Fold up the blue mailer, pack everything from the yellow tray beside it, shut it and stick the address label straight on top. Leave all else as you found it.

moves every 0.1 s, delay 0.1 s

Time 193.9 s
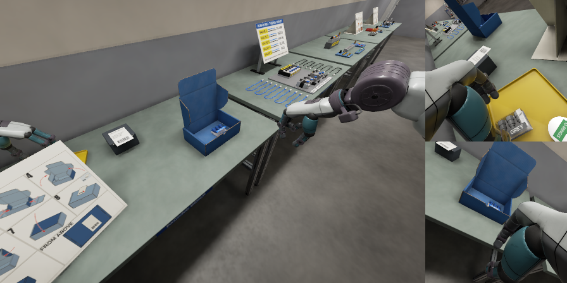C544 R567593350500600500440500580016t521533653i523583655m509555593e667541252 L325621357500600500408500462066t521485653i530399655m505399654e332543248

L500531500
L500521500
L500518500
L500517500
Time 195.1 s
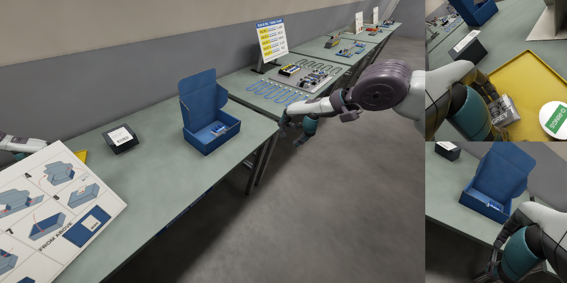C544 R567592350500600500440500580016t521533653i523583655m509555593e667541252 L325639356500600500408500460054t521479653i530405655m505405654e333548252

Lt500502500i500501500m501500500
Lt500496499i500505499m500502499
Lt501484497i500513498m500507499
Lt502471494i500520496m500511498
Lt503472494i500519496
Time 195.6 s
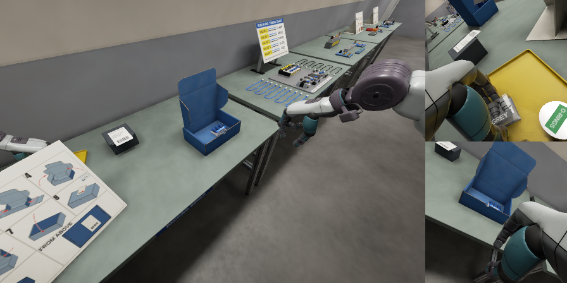C544 R567592350500600500440500580016t521533653i523583655m509555593e667541252 L325639356500600500408500460046t521476653i530410654m506409654e333548252

Lt502474494m500509498
Lt502478495i500516496m500508498
L500499500t502481496i500513497m500507498
L500495500t501484497i500512498m500506499
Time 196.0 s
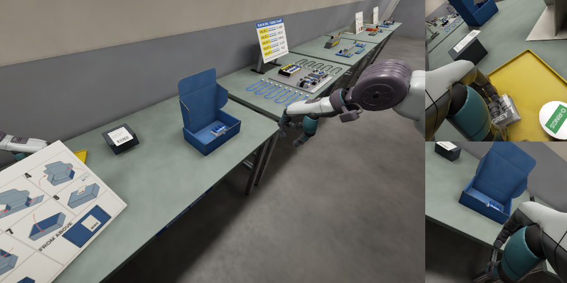C544 R567592350500600500440500580016t521533653i523583655m509555593e667541252 L325639356500600500408500460044t521475653i530411654m506410654e333548252

L500489500t501486498i500510498m500505499
L500478500t501487498
L500467500t501488498i499509498m500504499
L500461499t501488498e497487491
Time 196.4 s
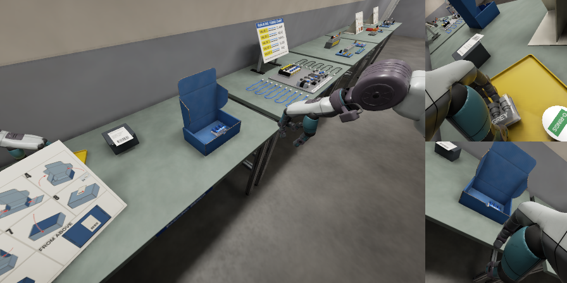C544 R567592350500600500440500580016t521533653i523583655m509555593e667541252 L325632357500600500408500460045t521476653i530411654m506410654e333547250

L500460499t501489499i500508499
L501459500i500507499
L500463500
L500477500t501490498
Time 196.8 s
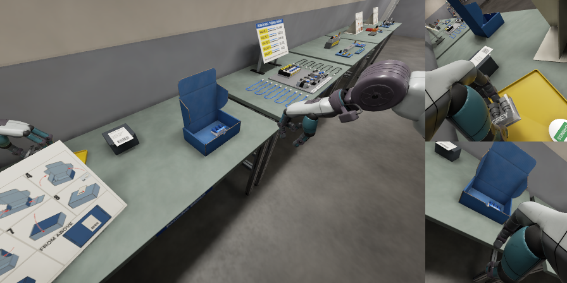C544 R567592350500600500440500580016t521533653i523583655m509555593e667541252 L325615357500600500408500460045t521476653i530411655m505410654e331542247

Lm501503500
Lt501491499i500506499
hold
Lt501490499m500503499
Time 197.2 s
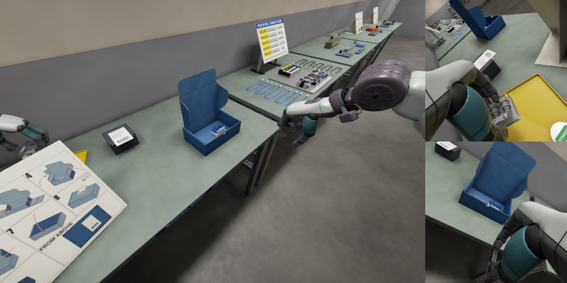C544 R567592350500600500440500580016t521533653i523583655m509555593e667541252 L325612356500600500408500460046t522476653i530411655m506410655e331541246

hold
L512497502500498500500t500491499
L534494505500493500500t500492499
L549491507500490501500i500505499
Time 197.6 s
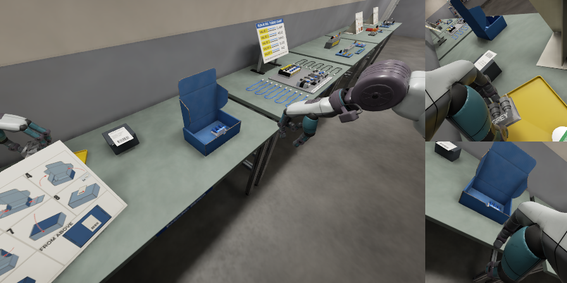C544 R567592350500600500440500580016t521533653i523583655m509555593e667541252 L329611357500600500409500458046t521476653i530411655m506410654e331541245

L554489507500490500500
L554490507501490499500
L553491507501489499500e497494491
L553491508501489499500
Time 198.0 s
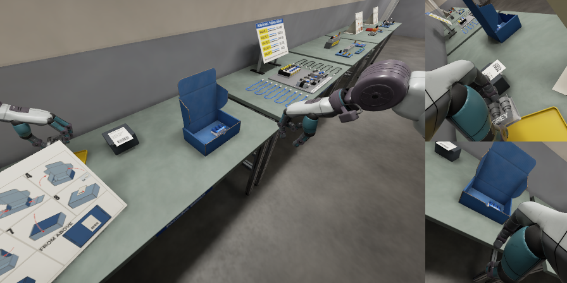C544 R567592350500600500440500580016t521533653i523583655m509555593e667541252 L352607360499600500417499444046t521476653i530411655m506410654e330541239

L556489508501489499500
L556490507500490499500
L555490507500490499500
L554492507501489499500
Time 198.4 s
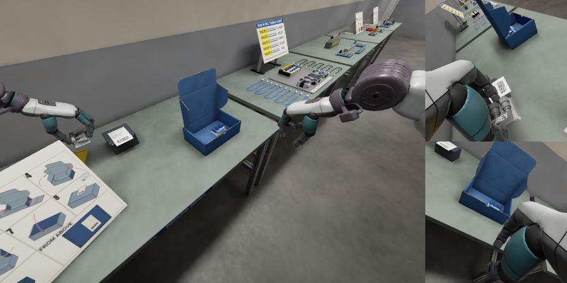C544 R567592350500600500440500580016t521533653i523583655m509555593e667541252 L375603364500600499427499431046t521476653i530411655m506410654e330539239

L553495506501488500500
L552497505501487500500
L553499503501486499500e505495518
L553502501500484499500t501491498e505493519
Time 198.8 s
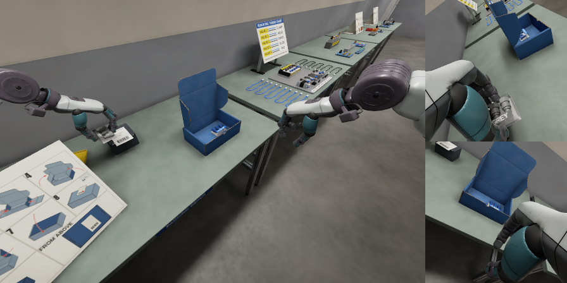C544 R567592350500600500440500580016t521533653i523583655m509555593e667541252 L399601366499600500442499419046t521476653i530411655m506410654e331538244

L552505500500483500500
L552507500501482500500
L552507500501481499500t501489499i500507499
L552507500501482499500t501487499i500508499m500504499
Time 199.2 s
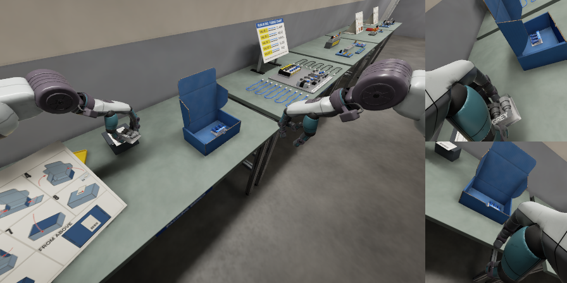C544 R567592350500600500440500580016t521533653i523583655m509555593e667541252 L424603366500600500468500405046t522476653i530410655m506410654e336536259

L552507500500482500500t501487498
L552507500500482500500i499509499m500505499e525498549
L553508500500481500500t500489498i499508499m500504499e531498553
L553507500500481501500t500491499i500507499e537500556
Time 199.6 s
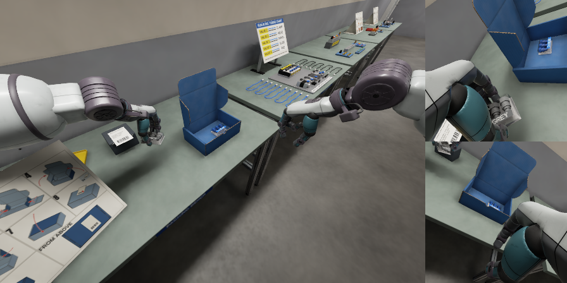C544 R567592350500600500440500580016t521533653i523583655m509555593e667541252 L447607366501600500496500400045t522476653i529410655m506410654e346536280

L552507500500482501500t500492499i500506499e542503556
L552508500500482501500m500503499e546504555
L552508501500482500500t500493499i500505499e551505553
L550506506500482500500e556505550
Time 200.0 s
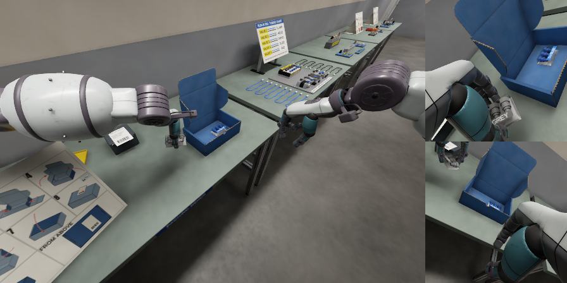C544 R567592350500600500440500580016t521533653i523583655m509555593e667541252 L467609366501600500520500402046t522476653i530410655m506410654e361538298

L547506514500482501500e559506546
L543505524499482501500e560506541
L540504533499483501500t500492499e558506535
L537504538500483501500e560506531
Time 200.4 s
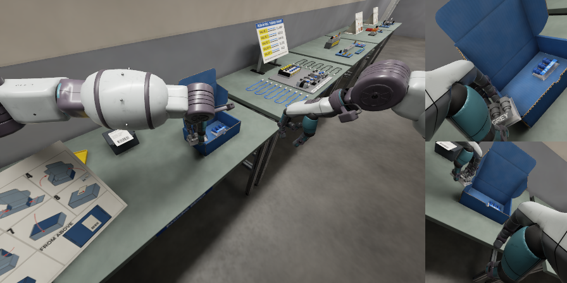C544 R567592350500600500440500580016t521533653i523583655m509555593e667541252 L487612374501600500546500411046t521477653i530411655m506410654e385540317

L536503540501483500500e558506526
L524505538500486500500e546507518
L504508536500490500500e526506509
L487512533501493500500e509506503
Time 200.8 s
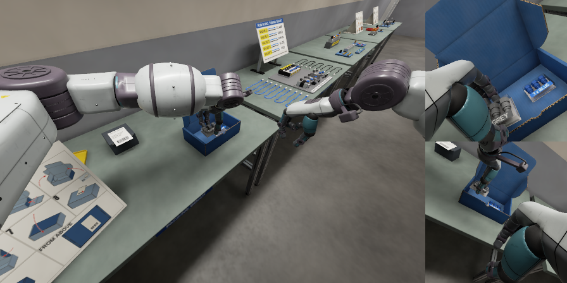C544 R567592350500600500440500580016t521533653i523583655m509555593e666541252 L499614390500600499565499424046t521477653i530411655m506410654e408543328

L478517529501495500500e499508499
L481523521501497500500e497512498
L490530511e498515498
L496536503e501518499
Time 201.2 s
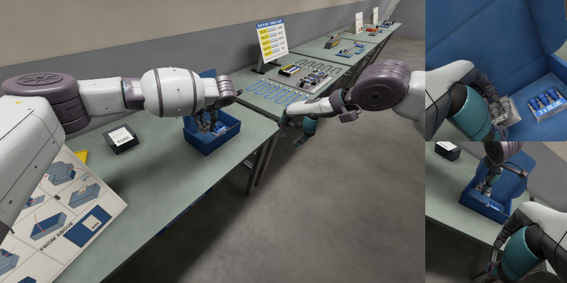C544 R567592350500600500440500580016t521533653i523583655m509555593e667541252 L493624402500600500570500429046t521477653i530411655m506410654e412549329

L499536500e502518499
L499529500e502515499
L499521499e502511499
L499512500
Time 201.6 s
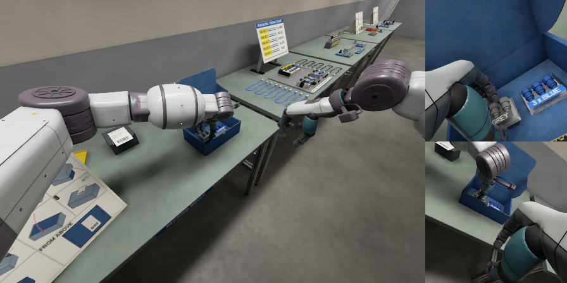C544 R567592350500600500440500580016t521533653i523583655m509555593e667541252 L492637401500600500570500428046t521477653i530411655m506410654e413555328

L499510500
L500509500t500496500i500502500m500501500
Lt501500500i500501500m500501500
L500500500t500501500i500499500m500499500
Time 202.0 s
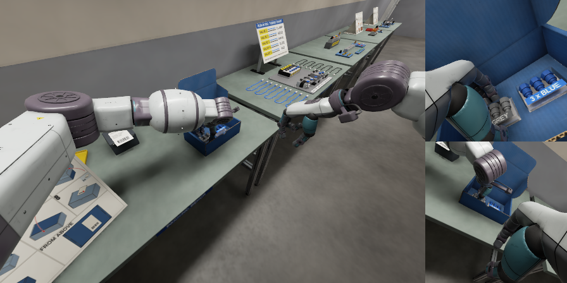C544 R567592350500600500440500580016t521533653i523583655m509555593e667541252 L492640402500600500570500428047t521477653i530410655m506410654e413557328

Lm500499500
Lt500501500i500499500m500498500
Li500498500m500498500
Lt500505500i500494500m500495500
Lt500506500i500491500m500493500
Lt500505500
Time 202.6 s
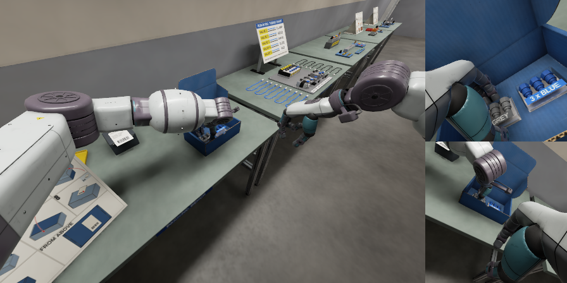C544 R567592350500600500440500580016t521533653i523583655m509555593e667541252 L492640402500600500570500428055t521481653i530406655m506405654e413557328

Lt500501500i500497500
hold
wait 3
L500490500
L500478500
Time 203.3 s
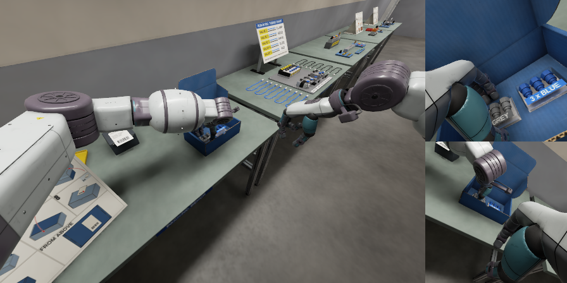C544 R567592350500600500440500580016t521533653i523583655m509555593e667541252 L492640402500600500570500428062t521483653i530401655m506401655e413557328

L500465500e496480502
L501458498e496476502
L506457493500501500500e497477501
L512463486499502500500e500481501
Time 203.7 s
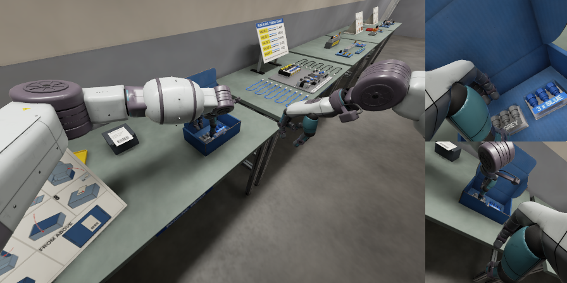C544 R567592350500600500440500580016t521533653i523583655m509555593e667541252 L493624401500600501570500428062t521483653i530401655m506401655e410547328

L518474476499504500500e501487501
L519484468500506501500e499492500
L502491464500509501500e482494494
L482494462499513500500e461493486
